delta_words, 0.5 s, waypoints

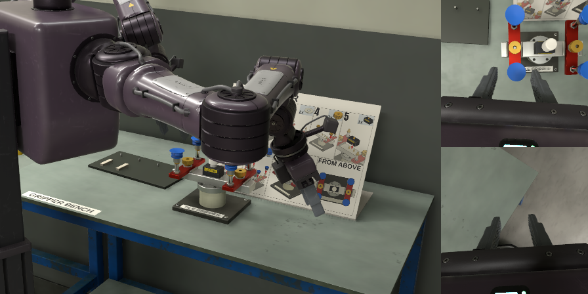R 201 532 1132, 42 91 8, 19 0 -98, 43. L -98 503 1464, 22 92 34, 84 0 -54, 52. Base. Camera 714, 1 35 94, 100 -3 0

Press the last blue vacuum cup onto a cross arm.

R right 0 tipaway 0 L left 23 up 58 near 4 tipaway 0 B500500500
